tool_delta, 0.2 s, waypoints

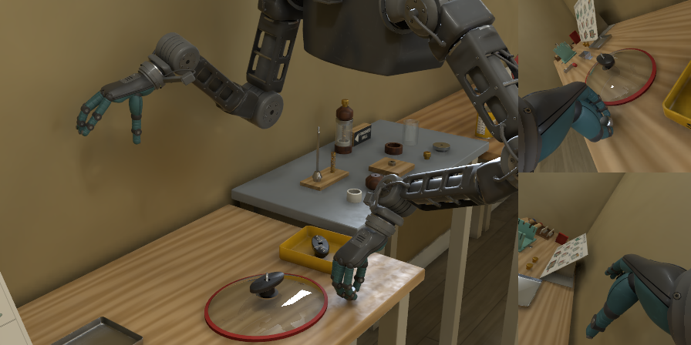R -309 478 1431, -30 94 -16, -81 -34 -48, 96, tips 15 -12 123, 21 106 124, 4 106 125, -13 107 122. L 189 795 1343, 0 100 1, 84 0 55, 18, tips 15 -30 124, 22 -63 126, 4 -64 125, -13 -58 122. Base. Camera 1622, 0 37 93, 100 0 0

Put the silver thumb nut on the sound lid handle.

R500500500 L504491475500500492485t501487496i499508498m500505498r500500500 B500500500
